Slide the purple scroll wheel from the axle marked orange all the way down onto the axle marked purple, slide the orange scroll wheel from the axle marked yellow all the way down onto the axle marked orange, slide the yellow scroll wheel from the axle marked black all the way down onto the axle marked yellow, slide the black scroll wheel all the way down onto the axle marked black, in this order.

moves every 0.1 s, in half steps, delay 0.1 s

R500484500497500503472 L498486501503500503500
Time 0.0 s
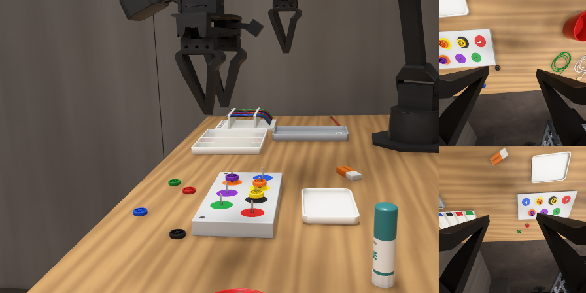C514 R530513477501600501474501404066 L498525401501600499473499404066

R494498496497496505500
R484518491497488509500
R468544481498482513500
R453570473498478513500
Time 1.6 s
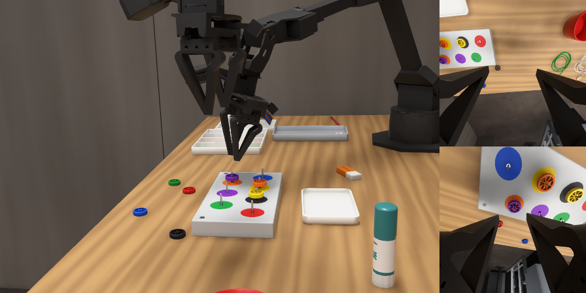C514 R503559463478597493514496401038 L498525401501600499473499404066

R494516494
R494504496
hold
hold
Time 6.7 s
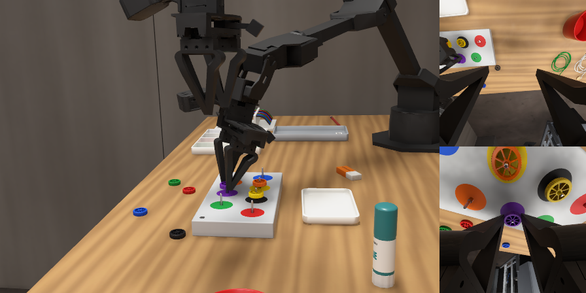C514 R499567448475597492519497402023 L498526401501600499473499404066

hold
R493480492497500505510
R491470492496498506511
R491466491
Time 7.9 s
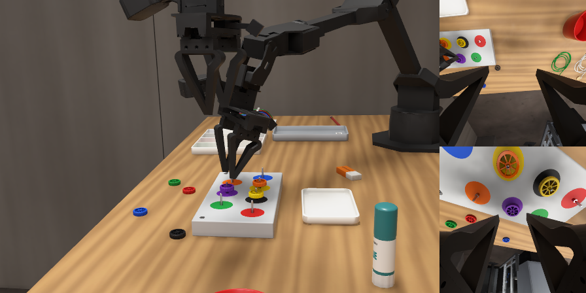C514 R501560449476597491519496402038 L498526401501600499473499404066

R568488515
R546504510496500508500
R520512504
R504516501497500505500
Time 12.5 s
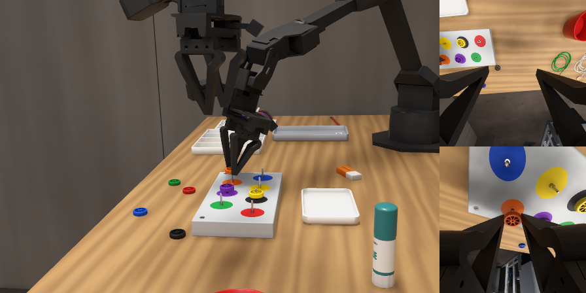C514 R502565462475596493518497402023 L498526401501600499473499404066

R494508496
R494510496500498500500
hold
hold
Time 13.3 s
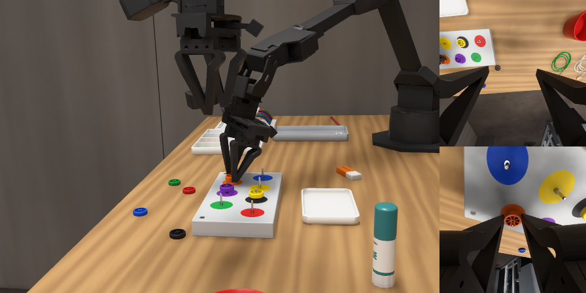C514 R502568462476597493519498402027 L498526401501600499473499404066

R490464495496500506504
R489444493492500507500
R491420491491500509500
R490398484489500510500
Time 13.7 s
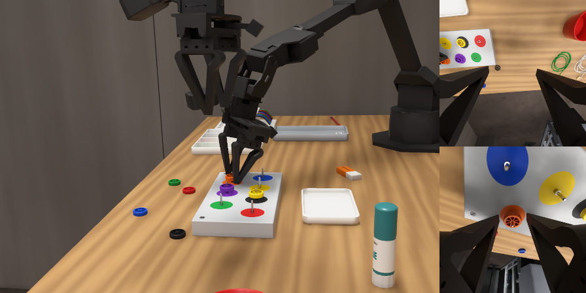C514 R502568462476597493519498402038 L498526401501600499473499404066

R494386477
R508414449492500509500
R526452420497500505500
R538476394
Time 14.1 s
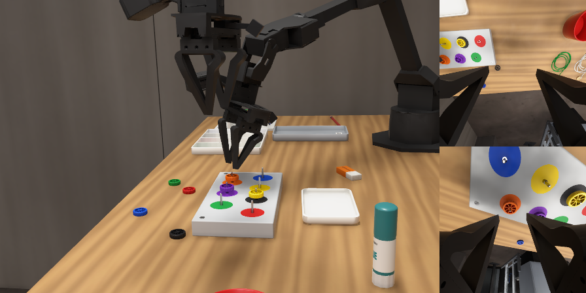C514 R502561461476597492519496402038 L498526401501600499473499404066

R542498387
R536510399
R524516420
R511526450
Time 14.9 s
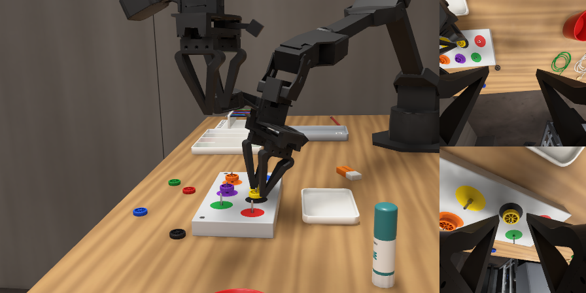C514 R511567439476597493518497402038 L498526401501600499473499404066

R493494498
hold
hold
R490470501496500506500
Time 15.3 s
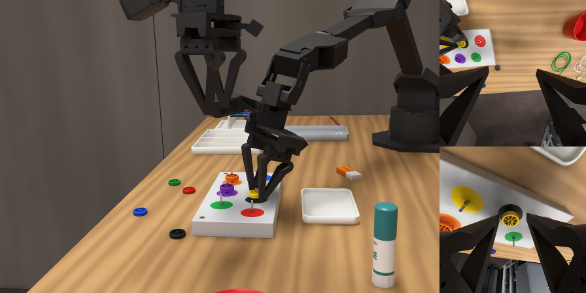C514 R511568438476597492518497402038 L498526401501600499473499404066

R486454503492500509462
R486450503
hold
hold
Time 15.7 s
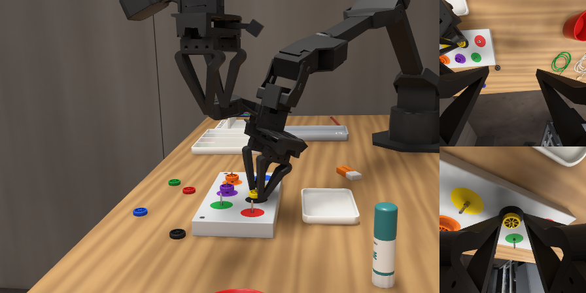C514 R511569439476597493518497402030 L498526401501600499473499404066

R489446497
R488434496
R487420494491500509500
R489408493
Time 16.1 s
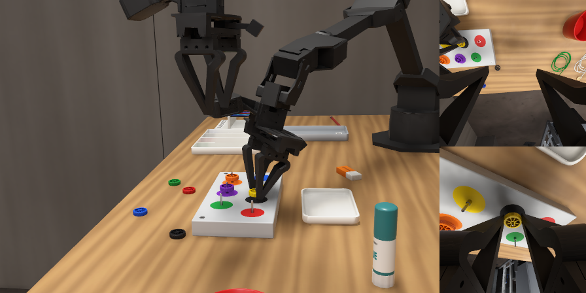C514 R511568439475597492518497402023 L498526401501600499473499404066

R491402497
R495412510491500509500
R496424527491500511500
R500438544
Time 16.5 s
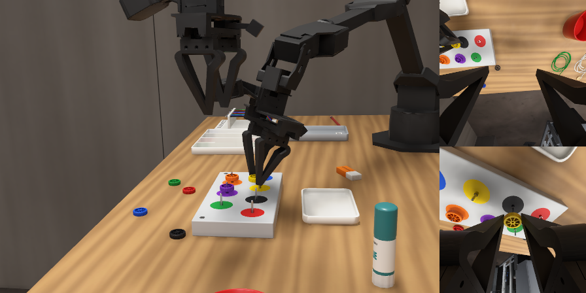C514 R511561440474596491519496402023 L498526401501600499473499404066

R501452552492502509500
R499462555
R498468551
R500472538
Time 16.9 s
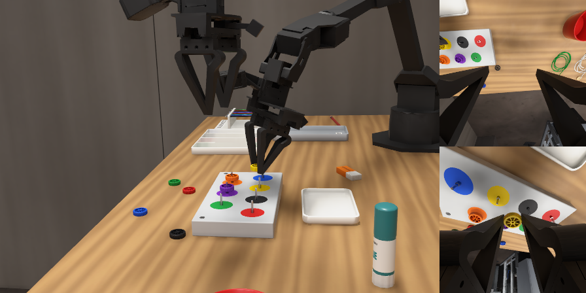C514 R512560448473596491518496402023 L498526401501600499473499404066

R499476523493500504500
R499482511495500504500
R499486503497500503500
R496484499
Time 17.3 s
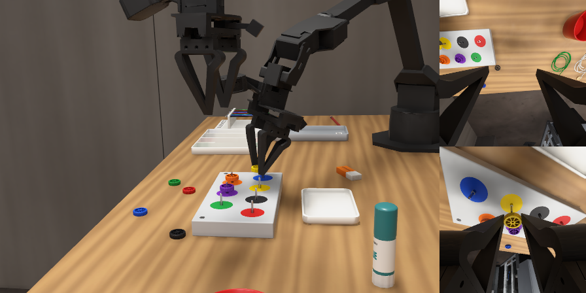C514 R513562453474596491518496402023 L498526401501600499473499404066

R495480497
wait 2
R497492497498500501500
R499504496500500500500
R499512498501500497500
R499512498
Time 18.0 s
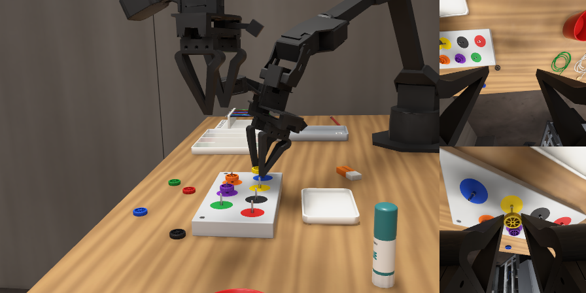C514 R513563453474596491518496402023 L498526401501600499473499404066

hold
hold
R496500495
R496506495
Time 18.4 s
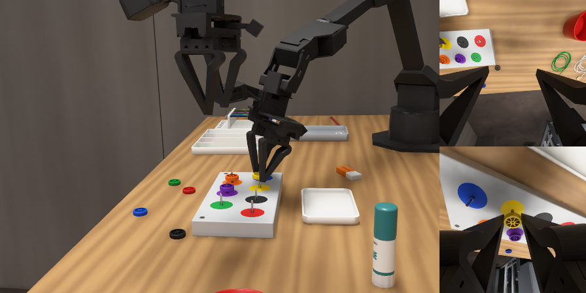C514 R514565453475597492518497402023 L498526401501600499473499404066

R496510495
R494508496501500502500
hold
R494498496
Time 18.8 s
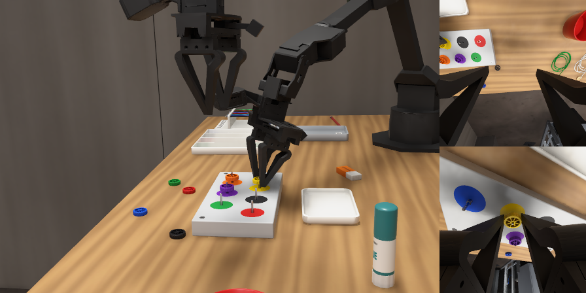C514 R513568453476597493518497402023 L498526401501600499473499404066

hold
hold
R494482496497500503510 L501484502505500503474
R494474494496500506511 L498482501
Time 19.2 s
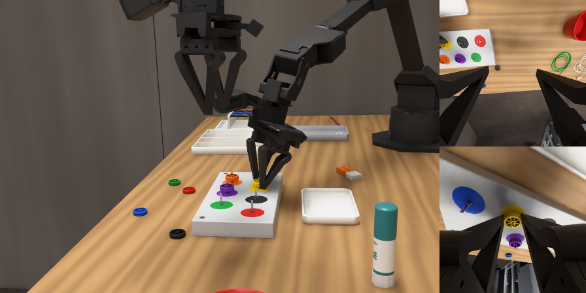C514 R513569453476597494518498402024 L498526401501600499473499404066

R495472491
R496468489494500506505 L497484503
R496448489492498507500 L487498513
R497424491490498508500 L474518523
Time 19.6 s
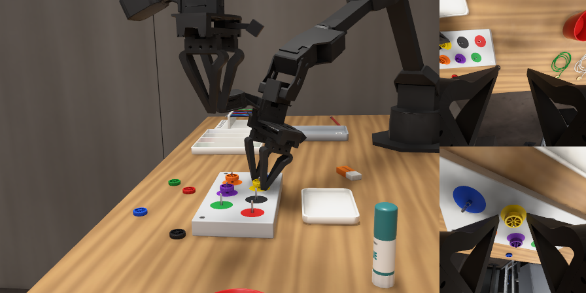C514 R513569453476597494518498402038 L498526401501600499473499404040

R498400494 L458544539507498502500
R503382503 L447562549
R516378522494500506500 L442572560509498501500
R528378546 L437578565507498502500
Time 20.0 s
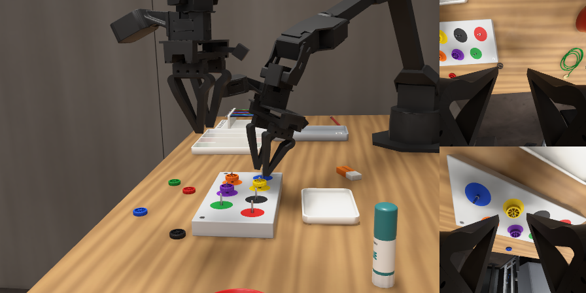C514 R515561454476597492518497402038 L493534406501600500473500404040

R539380567495500504500 L438582567507498502500
R544386580 L439586565507498502500
R545390584 L449588555509498501500
R544398580 L457586542508496499500
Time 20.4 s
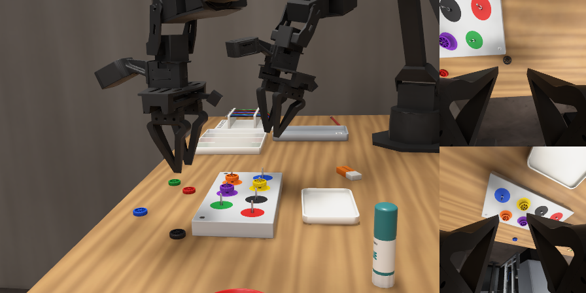C514 R521546463476597492519496402038 L484550416502600501474501403040

R539412565 L473578526506496500500
R531428549 L486568515504496499500
R521448531 L494548508
L501534504
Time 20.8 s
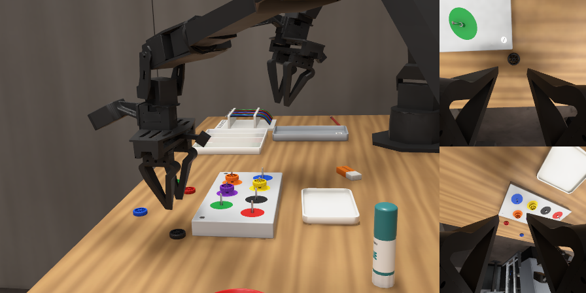C514 R527536473476597491519496402038 L480564420503600503476503403040

hold
hold
R501474504
hold
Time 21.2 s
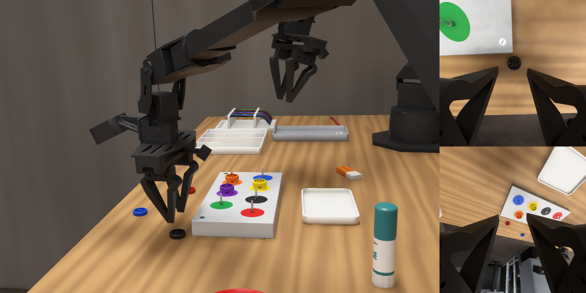C514 R528536474476597492519496402038 L481568420503600502476503403040

L499496503503498501497
L498506501503498501497
L497516499
L497526499
L497530499
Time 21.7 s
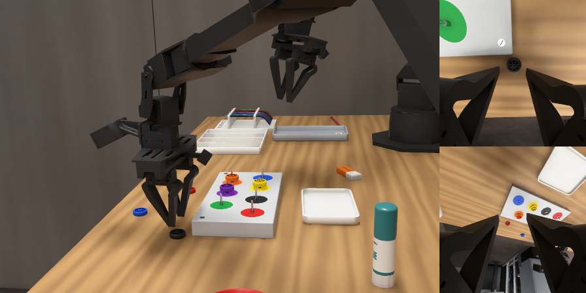C514 R528536474476597492519496402038 L481569419503600503476503403037

L498522501
hold
hold
hold
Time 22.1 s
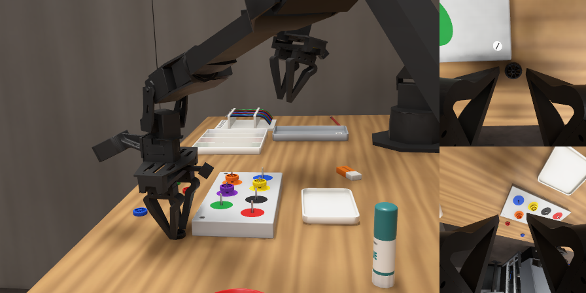C514 R528536474476597492519496402038 L481574419503600503477503403037

L496494501503498501463
hold
hold
hold
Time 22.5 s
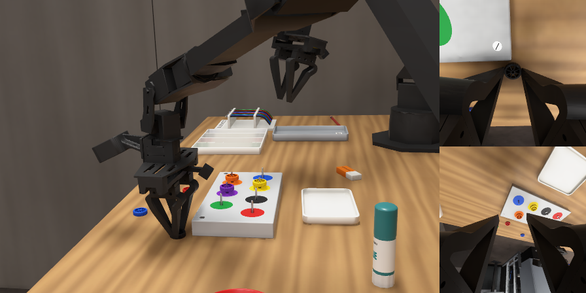C514 R528536474476597492519496402038 L481574419503600503477503403024

L497488503
L496462506506500504500
L492430509508500506500
L492402509510500505500
L494378513
L508368523513500508500
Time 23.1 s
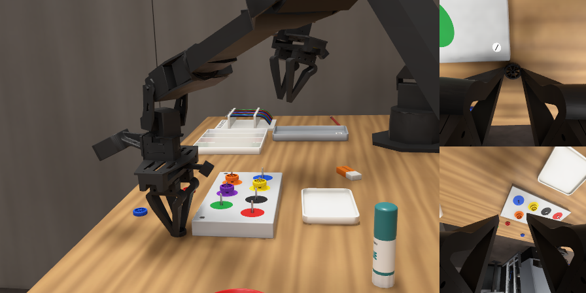C514 R528536474476597492519496402038 L481572419504600502477503403023

L532378532515500508500
L564404552
L596434571
L616464581507504502500
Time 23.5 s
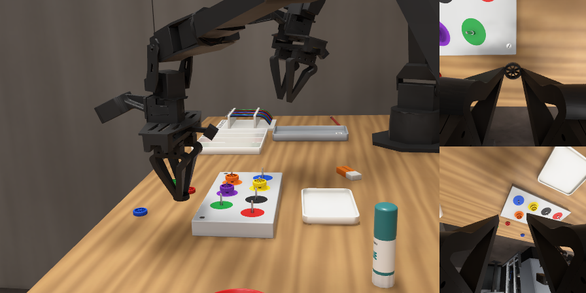C514 R528536474476597492519496402038 L485559421502600505478506403023

L622482581503504501500
L608486571
L586494556
L555498539
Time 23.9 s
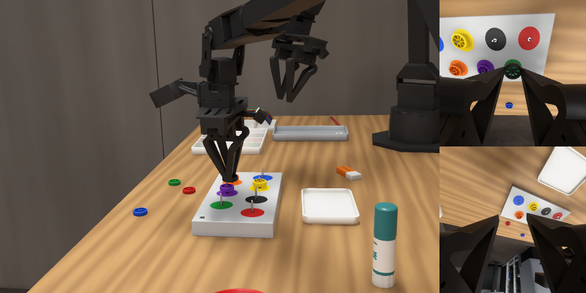C514 R528535474476597492519496402038 L501557431503600506477506403023

L528500527
L510504518503500501500
L500500513503500501500
L499494511
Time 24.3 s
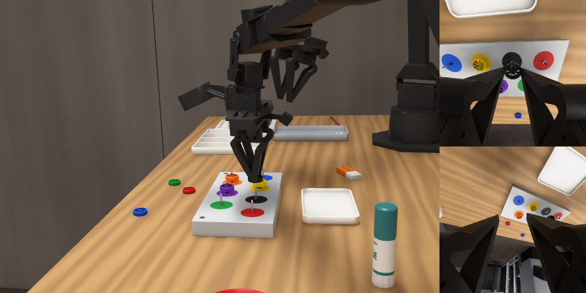C514 R528535474476597492519496402038 L511560436503600504476505403023

hold
L499486509
hold
L499486509
L499492511504500501500
L501496510
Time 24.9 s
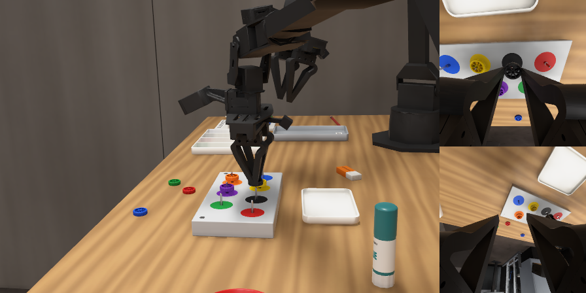C514 R528535474476597492519496402038 L511561437503600504476504403023

L501502510504500499500
L503504508502500499500
hold
hold
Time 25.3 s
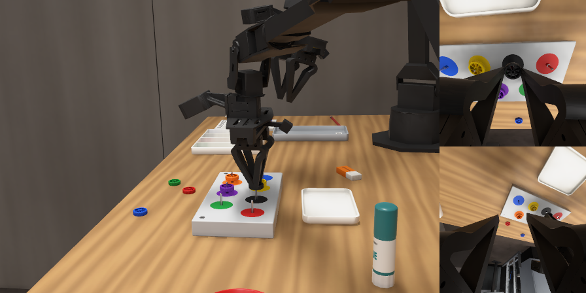C514 R528535474476597492519496402038 L512563437504600503476504403023

hold
L498494507
hold
L498500507
L498504507
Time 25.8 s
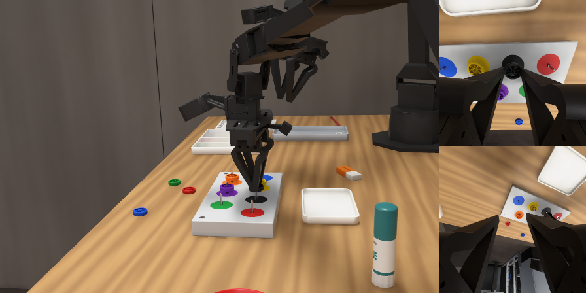C514 R528535474476597492519496402038 L512564437504600503476504403023

L500508506501500502500
L500508506
L500504506
L500498506503500501500
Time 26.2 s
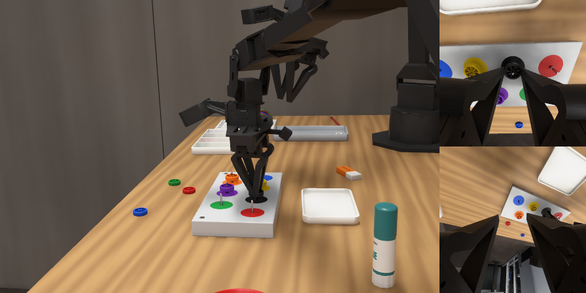C514 R528535474476597492519496402038 L512566437504600502476503403023

hold
hold
L499484509505500503510
L499474509505500503511
L499472509
